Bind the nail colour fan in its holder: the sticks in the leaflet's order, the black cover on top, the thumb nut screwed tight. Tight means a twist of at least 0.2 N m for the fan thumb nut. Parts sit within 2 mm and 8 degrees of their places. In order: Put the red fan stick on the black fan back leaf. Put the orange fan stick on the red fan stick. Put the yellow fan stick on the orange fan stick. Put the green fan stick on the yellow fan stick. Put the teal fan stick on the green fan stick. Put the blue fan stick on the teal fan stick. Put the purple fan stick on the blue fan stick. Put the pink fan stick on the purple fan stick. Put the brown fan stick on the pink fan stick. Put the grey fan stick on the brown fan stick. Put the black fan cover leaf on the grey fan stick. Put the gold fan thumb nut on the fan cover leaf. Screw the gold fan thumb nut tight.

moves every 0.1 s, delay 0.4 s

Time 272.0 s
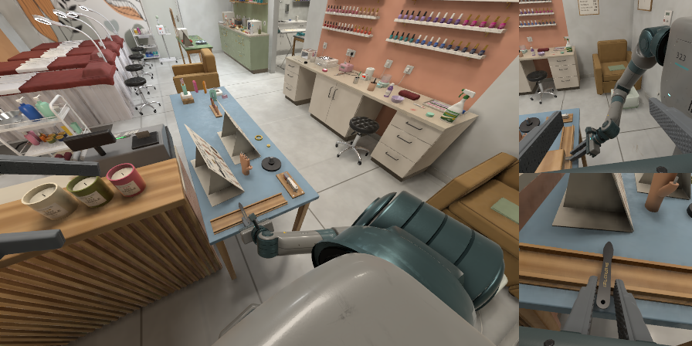C547 R484689356467562571591500542025e592641310 L435553288589535529534490407128e355598223

hold
R500499499500500500494
hold
hold
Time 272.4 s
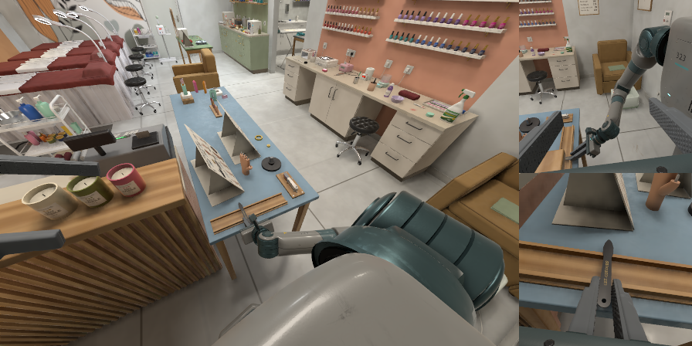C547 R484690356466562571590500543018e592641310 L435553288589535529534490407128e355598223

R502487500
R505475503
R518471513e516485512
R532476524e530473518
R545483534
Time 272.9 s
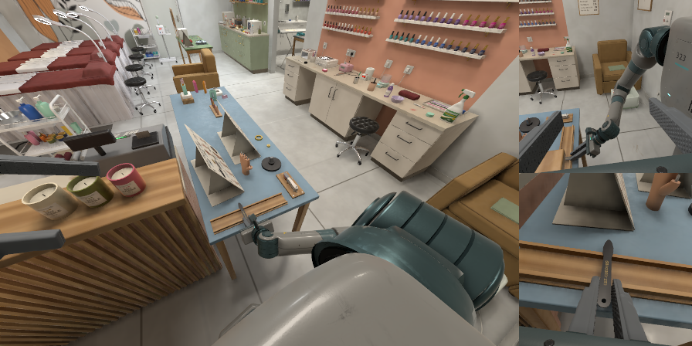C547 R484690356466562571590500543018e592641310 L435553288589535529534490407128e355598223

R551489539
R554493541
R554494542
R555495541
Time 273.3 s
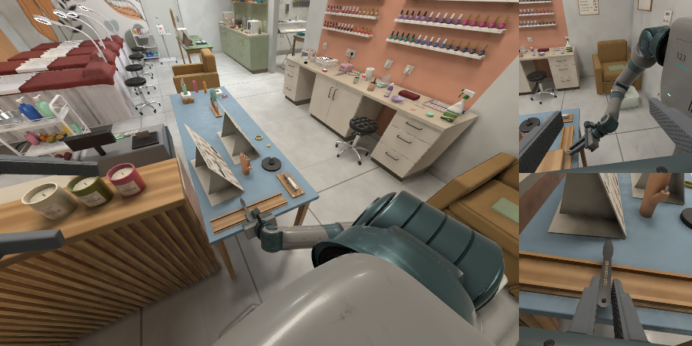C547 R491682361466562571590500543018e600633315 L435553288589535529534490407128e356598224

R555494542
R555494541
R555494542
R555494541
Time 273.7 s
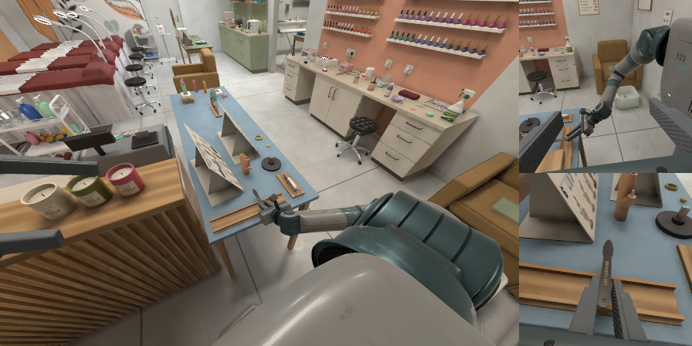C547 R507679374466562571590500543018e614616322 L435552288589535529534490407128e355598223

R555495541
R554495541500501499500
R551497538
R541501531
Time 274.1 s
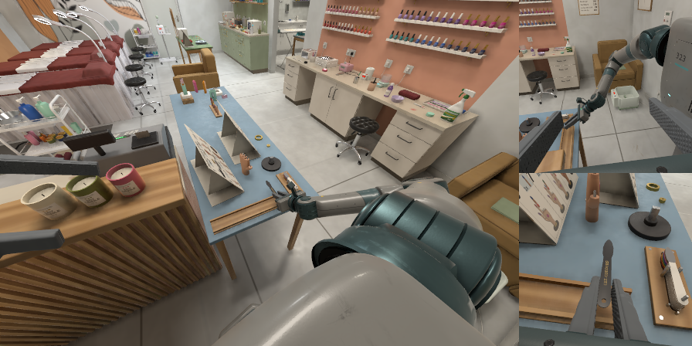C547 R525678388466562571590501543018e624596327 L435552288589535529534490407128e355598223

R530506522501501500500
R518506512
R509504505
hold
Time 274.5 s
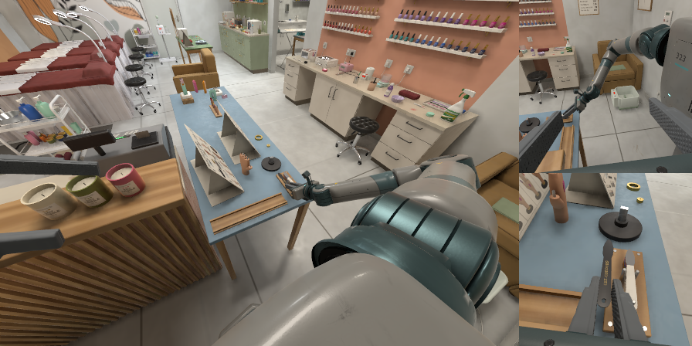C547 R542677401466562571590500543018e628582331 L435552288589535529534490407128e355598223

hold
hold
hold
hold
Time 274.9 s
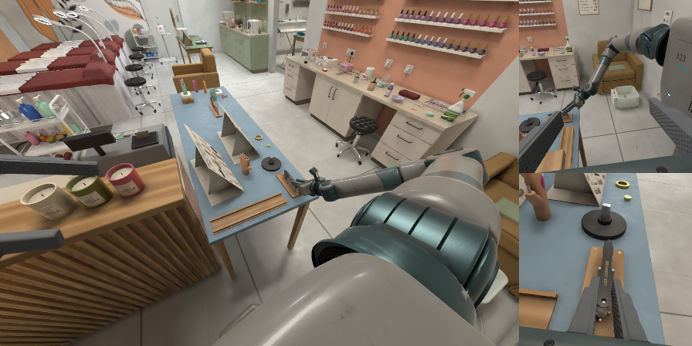C547 R548679406467562571591500542018e628581330 L435552288589535529534490407128e355598223

R499498498
hold
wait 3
R500499498500501500500
R500500498500502500500
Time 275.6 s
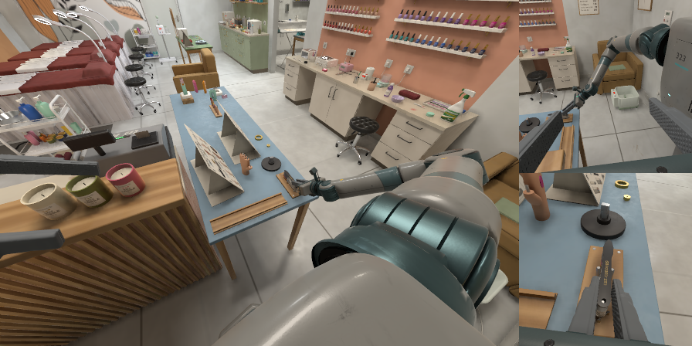C547 R548679406467562571591500542018e628582330 L435552288589535529534490407128e355598223

R500502498
R500505498
R501508499
R500509499500500500514
R500507499500500500507
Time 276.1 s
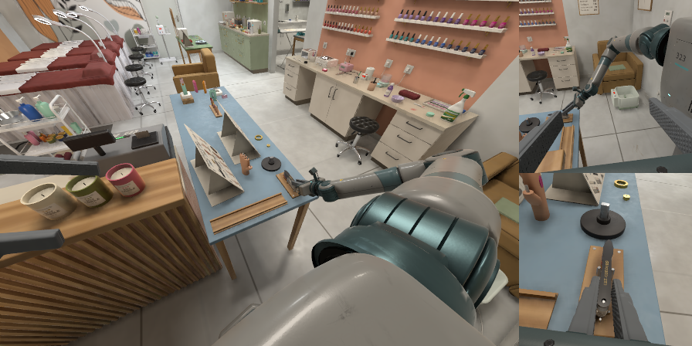C547 R548680405468562572591500541018e628582330 L435552288589535529534490407128e355598223

hold
hold
hold
hold
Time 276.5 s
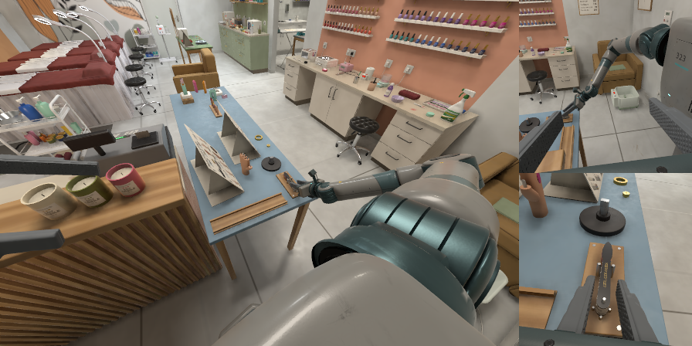C547 R548683405468562572591500541025e628586329 L435552288589535529534490407128e355598223

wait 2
R501487502501500500515
R503477509501499500500
R508479526501497501500
R513489541502494501500
R514498545502493501500
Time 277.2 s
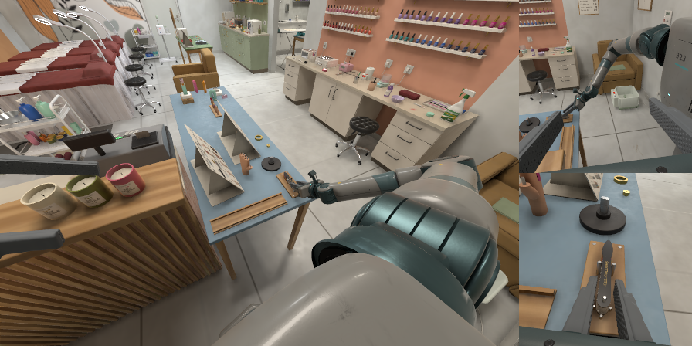C547 R548683405468562572591500540025e628585329 L435552288589535529534490407128e355598223

R513502539502494501500
R508501524
R504500511501498500500
hold
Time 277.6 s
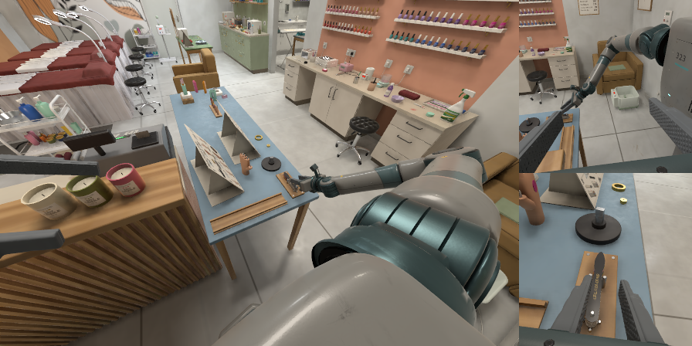C547 R550678415465561571590500544040e628581332 L435552288589535529534490407128e355598223

hold
hold
hold
B501498501
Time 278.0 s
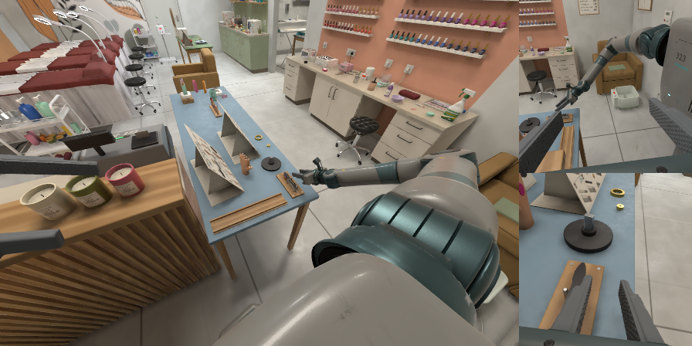C547 R553679422461560570588500548040e627583332 L435552288589535529534490407128e355598223

B504490506
B509479512
B513469518
B517461522
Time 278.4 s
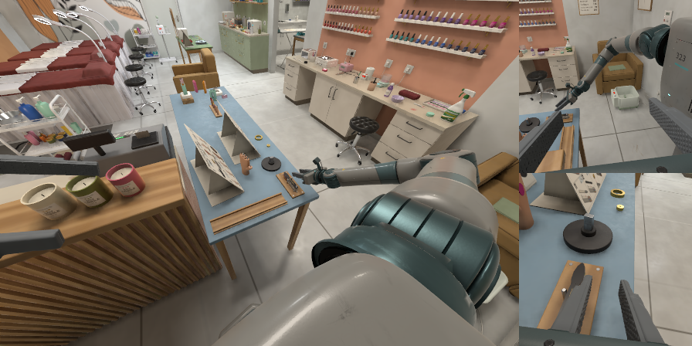C547 R553679423461559570588500548040e627583332 L435552288589535529534490407128e355598223

B521453527
B524447530
B526443533
R501499499 B526442534
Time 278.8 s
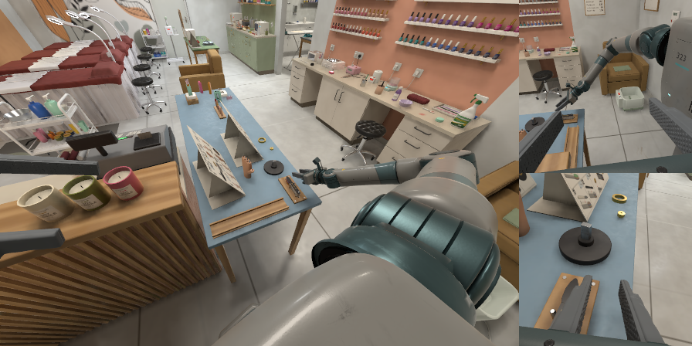C546 R553676430460559570587500550040e629581341 L438550292588535531536490407128e361595226

B526442534
B525444533
B523448530
B520454526
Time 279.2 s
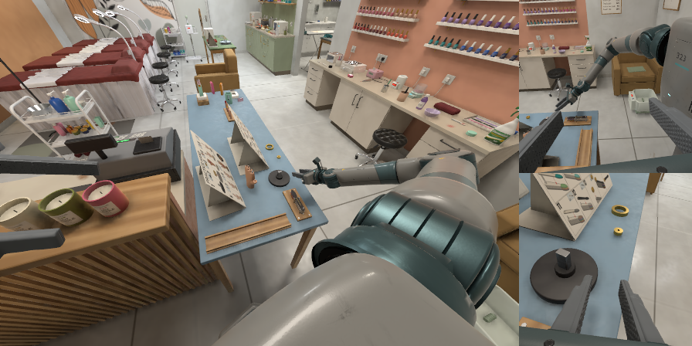C547 R552680427460559570587500549040e627585336 L436554290589535530535490407128e357599224

B517462522
B513471518
B509481512
B504491505
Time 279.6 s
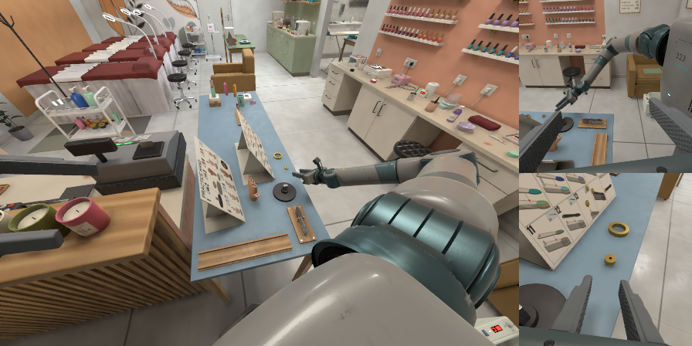C546 R554676427460560570587500549040e628580337 L438549291589535530536490407128e358595224

hold
hold
hold
hold
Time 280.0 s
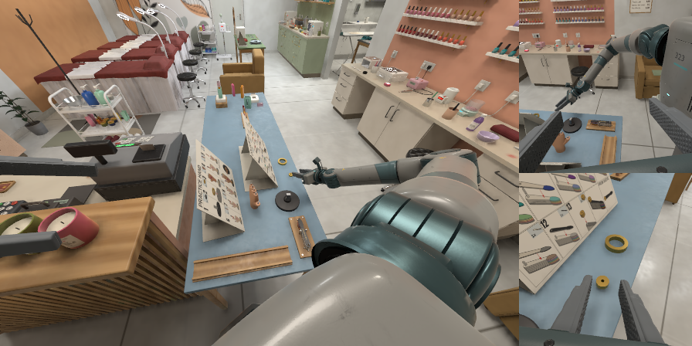C546 R556674424462560571588500547040e629577332 L437547291589535528533490406128e356592226

hold
hold
hold
hold
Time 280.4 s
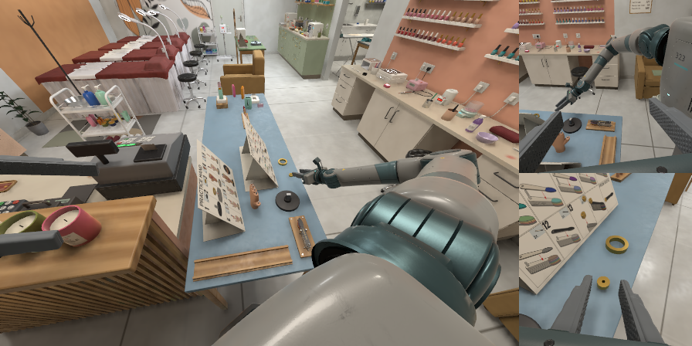C546 R557673425462559571588500547040e630578333 L437547292589535528533490406128e357592229

hold
hold
hold
R496502504501498500500
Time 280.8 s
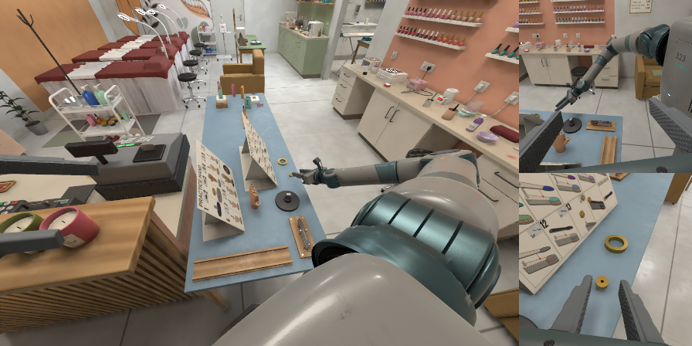C546 R557673424462559571588500547040e630577332 L437547291589535528533490406128e356592228

R493505509501496501500
R491507512501495501500
R491507511501495501500
R494504508
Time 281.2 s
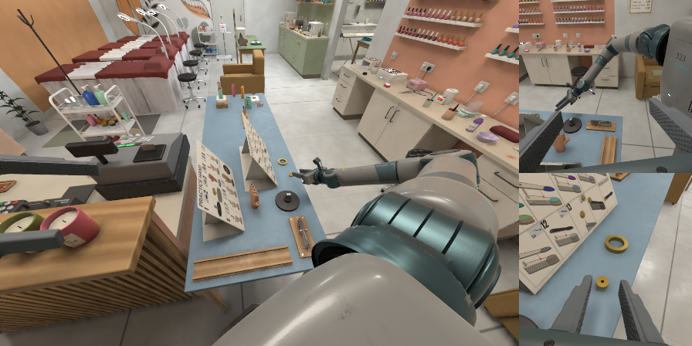C546 R557674425462559571588500547040e630578333 L437547292589535528533490406128e356592228

hold
hold
hold
hold
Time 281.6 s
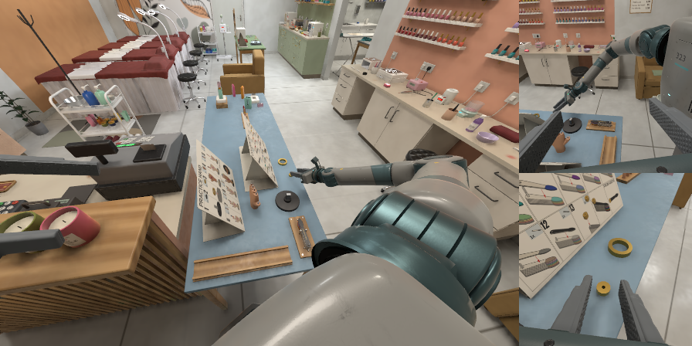C546 R554676429458558569586500552040e627583333 L437547292589535528533490406128e356592228

hold
R497506504
R493514510
R490519513
R490521513
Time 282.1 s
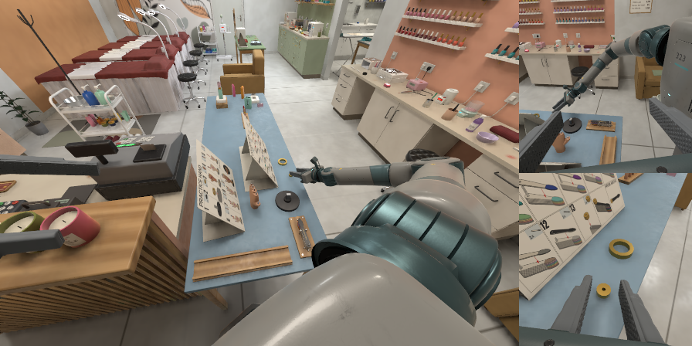C546 R554676430457558569585500552040e627584333 L437547292589535528533490406128e356592228

R493520509
R496518505
R498512501
R499505500
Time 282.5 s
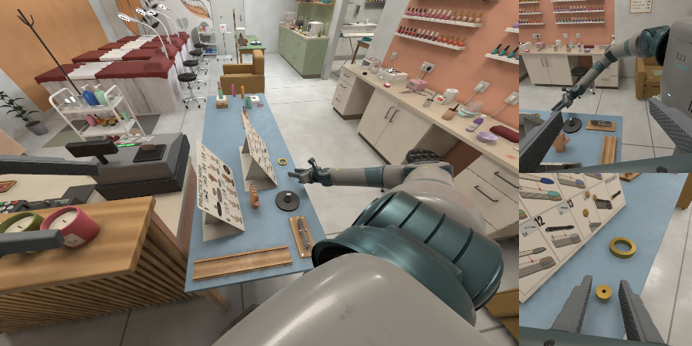C546 R552682434457558569585500552040e623590334 L437547292589535528533490406128e356592228

hold
R500499499500500500479
R500499499
hold
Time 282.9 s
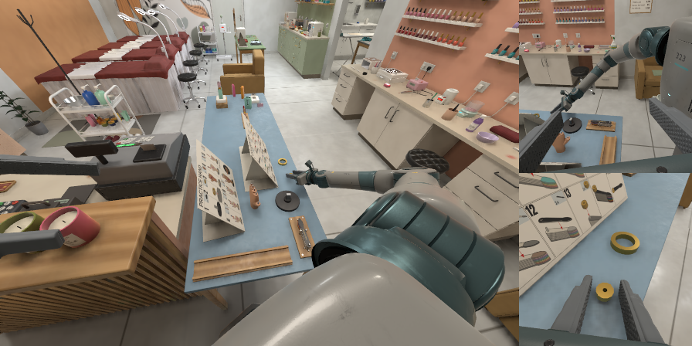C546 R551687435457558569585500552040e620595334 L437547291589535528533490406128e356592228

hold
hold
R500498499500500500492
hold
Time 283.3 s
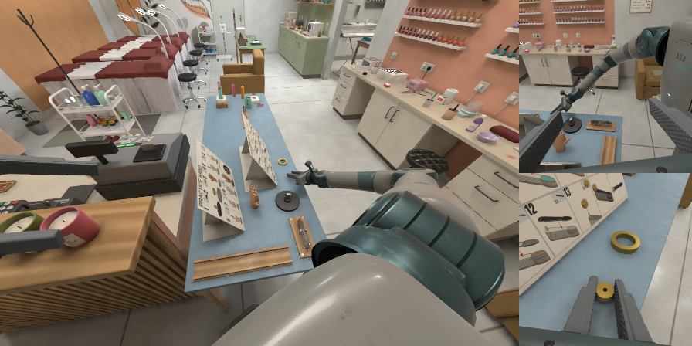C546 R551687435457558569585500552025e619595334 L437547292589535528533490406128e356592228

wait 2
R500485498
R501470497
R504455489500502500500
R507447480500504500500
R508451475500505500500
R507461475500505500500
R504476482
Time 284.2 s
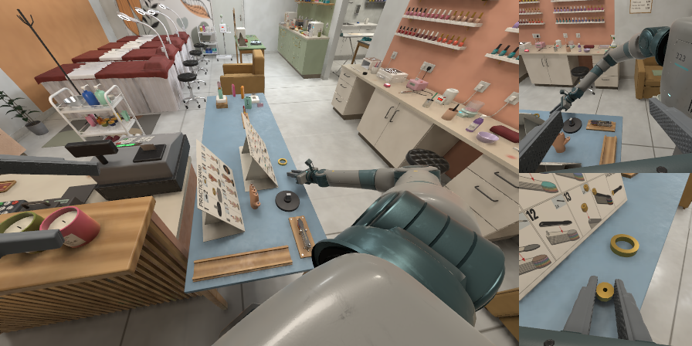C546 R551682435458558569585500552025e622588336 L437547292589535528533490406128e356592228

R502488490
hold
hold
hold
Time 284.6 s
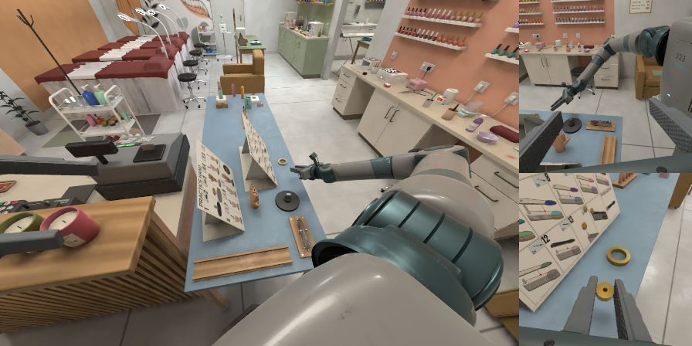C546 R553668428462558571588500547025e628573336 L437547291589535528533490406128e356592228

hold
hold
hold
B498505497
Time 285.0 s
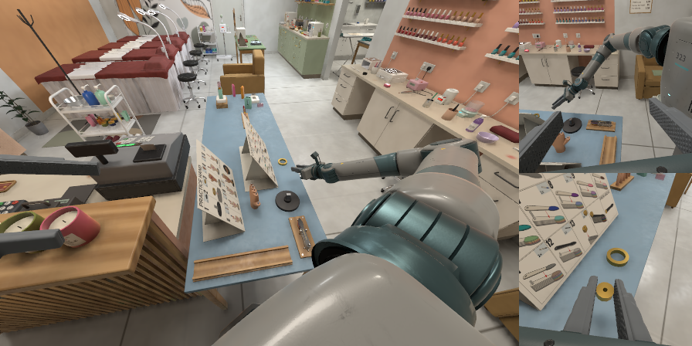C546 R553666427462558572589500547025e629572336 L437547292589535528533490406128e356592228

B494515491
R500497497501500500500 B489526485
B485536480
B482545476
B480552472
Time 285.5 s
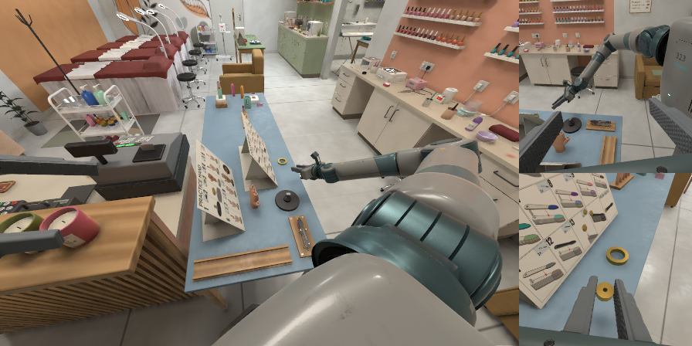C546 R554667425463559572589501546025e628571333 L437547291590535527532490406128e355592227

B478556469
B477559467
B477560467
R500498499 B477558467
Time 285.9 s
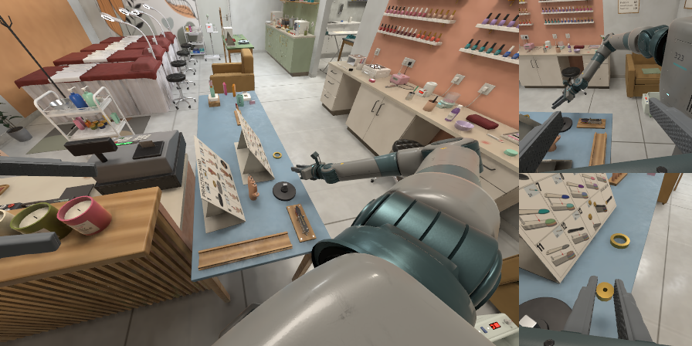C547 R551674415462558572589500546025e626580324 L434556280590535527532491406128e353601216

B478555469
B480551471
B483544475
B486535480
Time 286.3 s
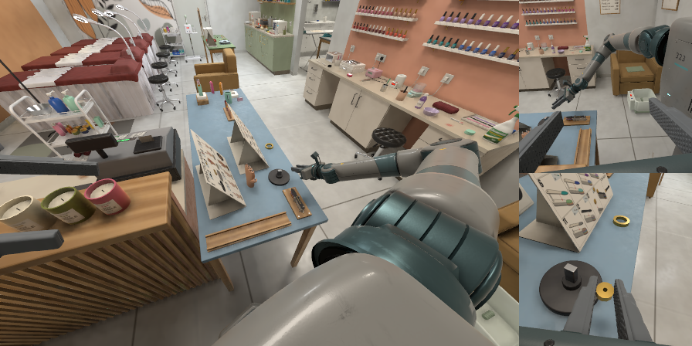C546 R550669417463558572589500546025e625575326 L433550283590535527532490406128e352596220

B490526486
B494515491
hold
hold
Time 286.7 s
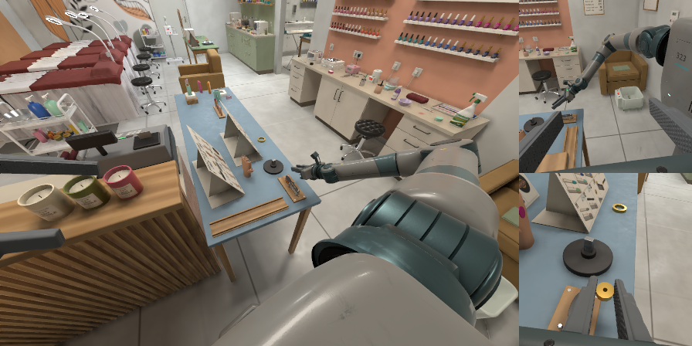C546 R551668422462558572588500547025e627575332 L435550286589535528533491406128e356595223

hold
hold
hold
hold
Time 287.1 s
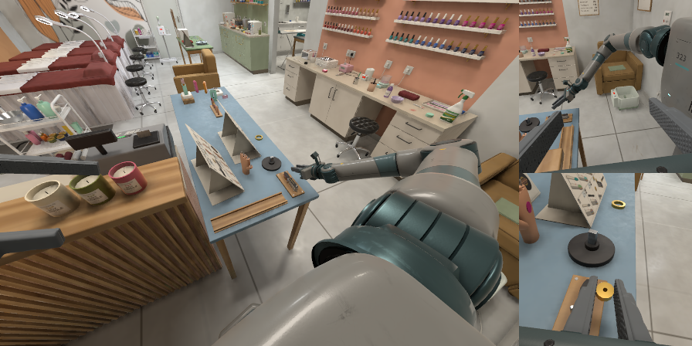C546 R550671426461558571588500548025e627577337 L435553289589535529534490407128e356598225

hold
hold
hold
hold
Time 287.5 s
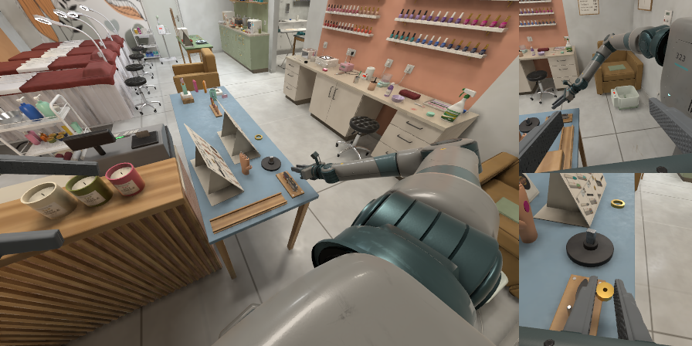C547 R549671424461558571588500548025e626577335 L435552287589535529534490407128e355598223

hold
hold
R500500486500501500500
R501502472500502500500
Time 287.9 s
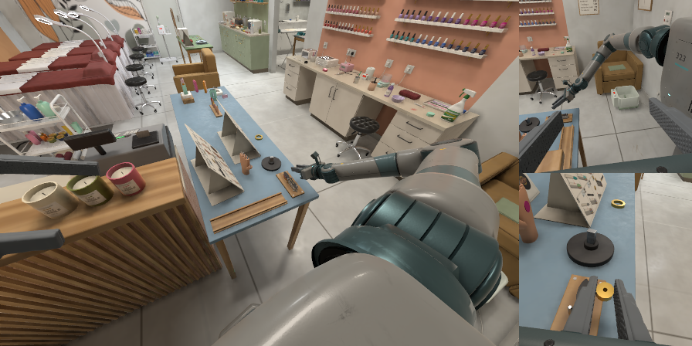C547 R549671425461558571588500548025e626577335 L435552288589535529534490407128e355598223

R502504455500503500500
R505505442500504500500
R508505435500504500500
R510504435
R510503445500502500500
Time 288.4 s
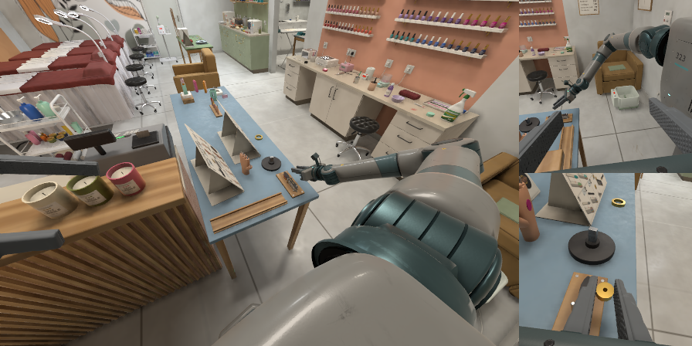C547 R549672420462558572588500547025e627575334 L435552288589535529534490407128e355598223

R509502457
R506501473
hold
hold
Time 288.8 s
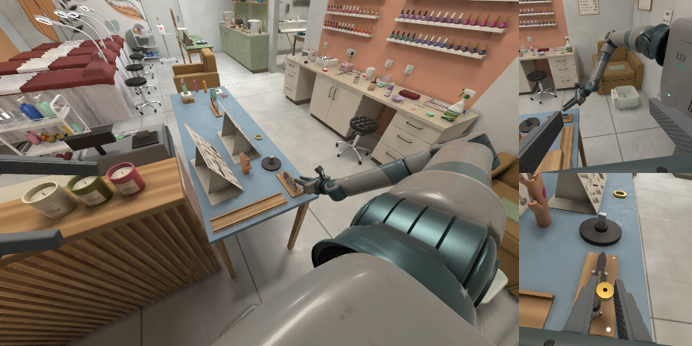C547 R552674400465558573590500543025e629570333 L435552288589535529534490407128e355598223

hold
R500498498
hold
R498499502
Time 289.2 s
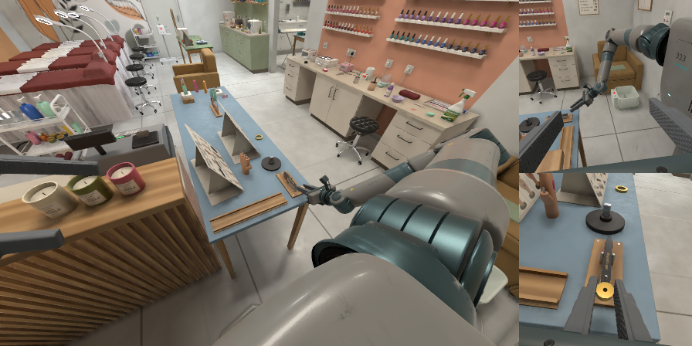C547 R554675392466559573591500542025e629569333 L435552288589535529534490407128e355598223

R495502510
R492504517
R490505522
R489504523
R490504522
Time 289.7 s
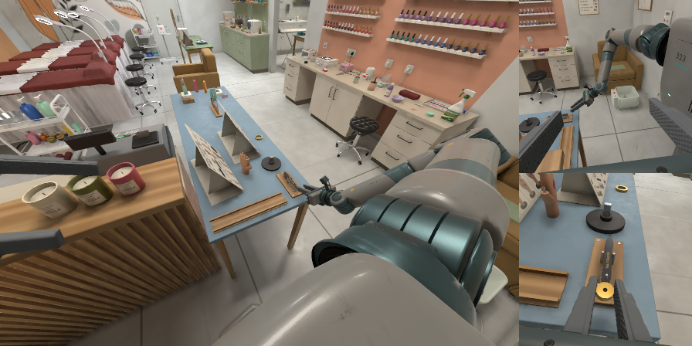C547 R553675393466559573591500543025e630570333 L435552288589535529534490407128e355598223

R492504517
R495506510
R498507504
R500508500
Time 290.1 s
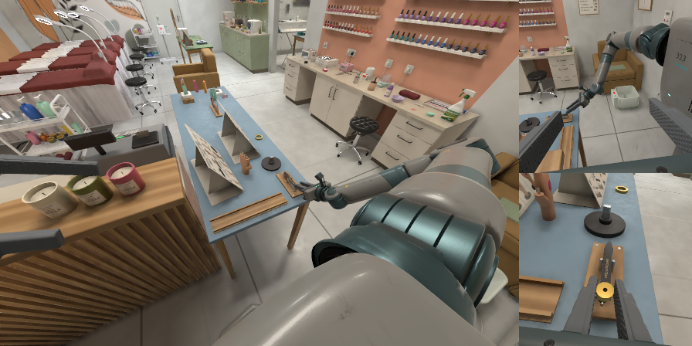C547 R550677400466559573591500542025e629576332 L435552288589535529534490407128e355598223

R500507498501500500515
hold
hold
hold
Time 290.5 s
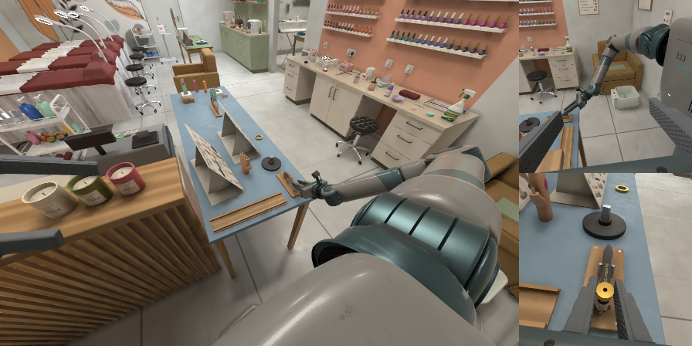C547 R549680403466559573591500542025e628581331 L435552288589535529534490407128e355598223

R500499499
hold
hold
R500498499496501499500
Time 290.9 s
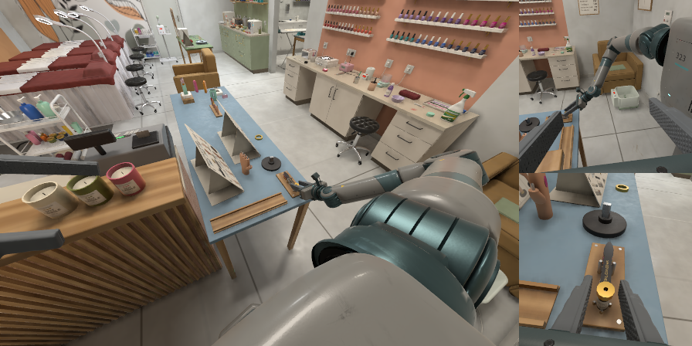C547 R549681403466558574591500542040e628582330 L435552288589535529534490407128e355598223

R500498498491501497500
R501498498486501494500
R501498498482500491500
R502498498480500490500
R502498497478500490500
R501498495478501491500
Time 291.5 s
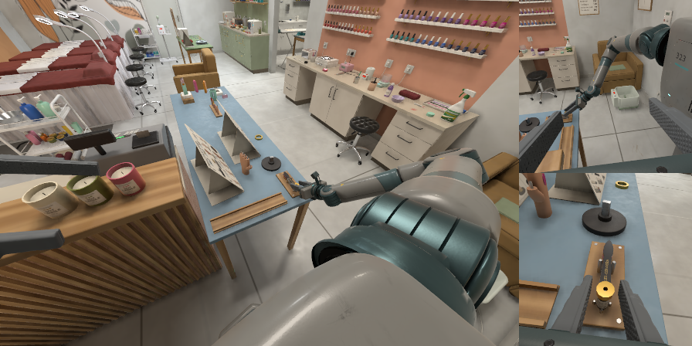C547 R549681403467563571591501542040e627579333 L435552288589535529534490407128e355598223

R501498495477501491500
R500499494477500491500
R500500494477500490493
R499501494477500490500
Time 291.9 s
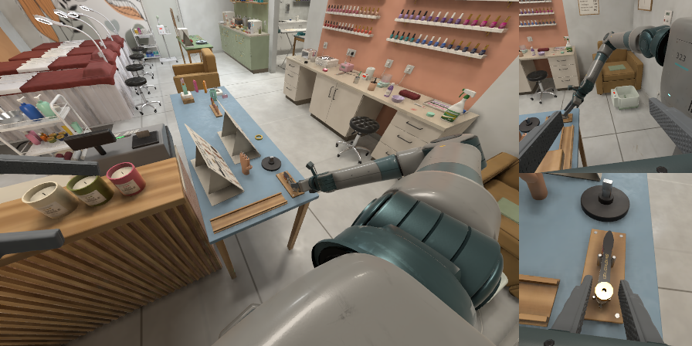C547 R550681403475580555591499541040e625573338 L435552288589535529534490407128e355598223

R499501494477500490500
R499501494477500491500
R499501494478500491500
R499500495481500492500
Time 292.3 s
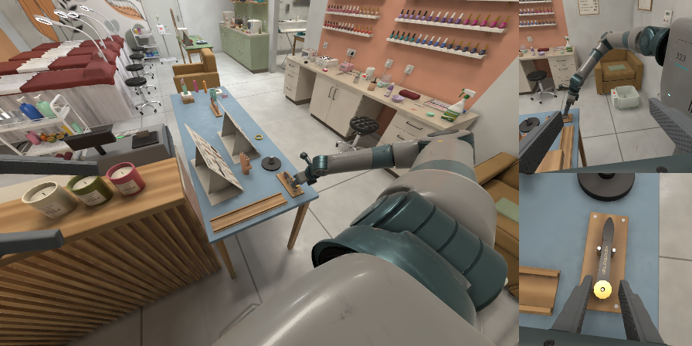C547 R550681403485593535592500540033e621575341 L435552288589535529534490407128e355598223

R499499495486500494500
R500499496491500496500
hold
hold
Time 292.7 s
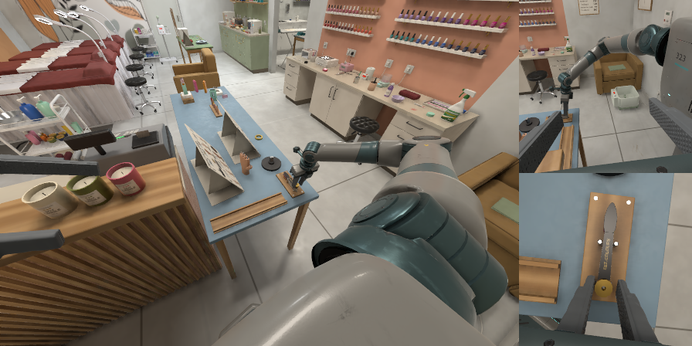C547 R550682402495599510592500540033e614583346 L435552288589535529534490407128e355598223

hold
hold
hold
R499498499500500500486
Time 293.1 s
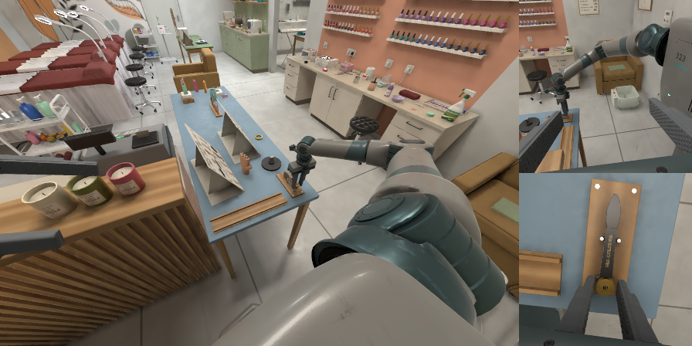C547 R550682400500600500592500540033e611586347 L435552288589535529534490407128e355598223

hold
R500498499
hold
R500498499501507500492
R500499499501518500500
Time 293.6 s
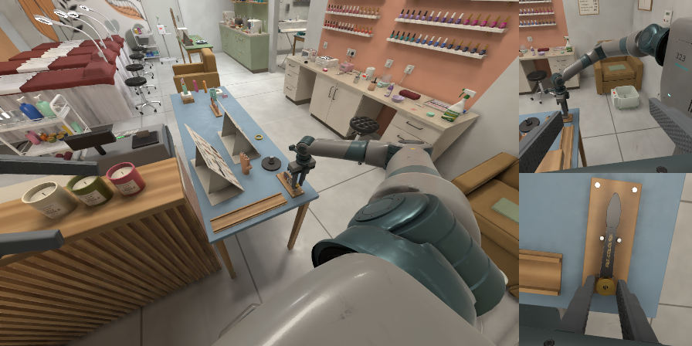C547 R550682401500600500592500540025e610586347 L435552288589535529534490407128e355598223

R500499499500534500500
R500498499500550500500
R500498499500561500500
R500499499501567500500
R500499499501569499500
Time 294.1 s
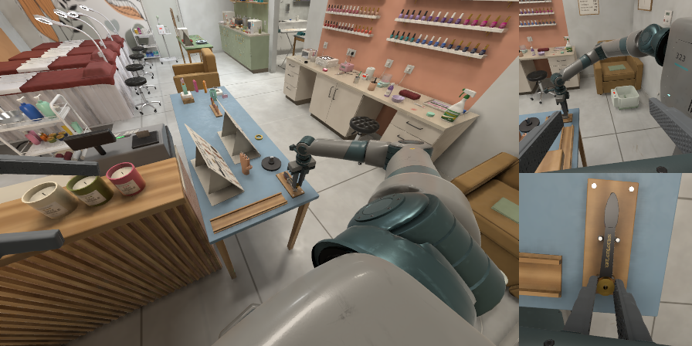C547 R550682401500600500596500529025e610586347 L435552288589535529534490407128e355598223

R500498499500570499500
R500498499500570500500
R501499499500571500500
R500499499500571500500
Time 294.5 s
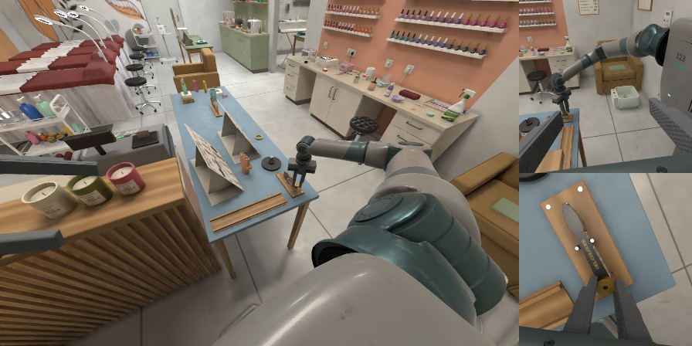C547 R550682401499600500593500464025e611588346 L435552288589535529534490407128e355598223

R500499498500571499500
R501498498500570499500
R501499498500570499500
R500498499500571500500
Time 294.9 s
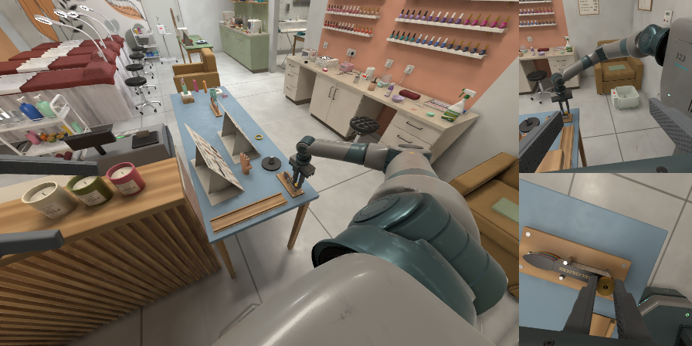C547 R550682401499600500540500409025e611590345 L435552288589535529534490407128e355598223

R500499499500571500500
R500498499500571499500
R500498498500570499500
R500498498500570499500
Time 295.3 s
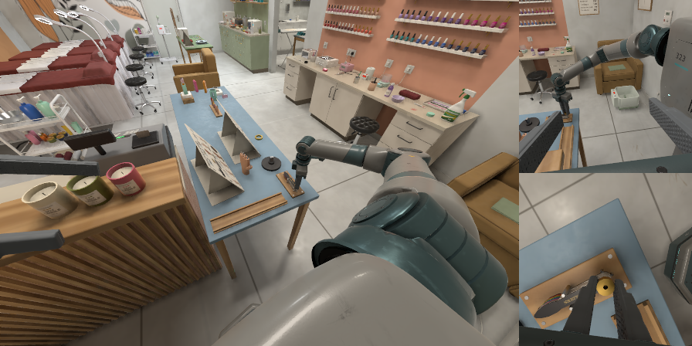C547 R550683401500600500464500407025e610593344 L435552288589535529534490407128e355598223

R500498498500571500500
R500499498501571500500
R500499498500571500500
R500499498500570500500
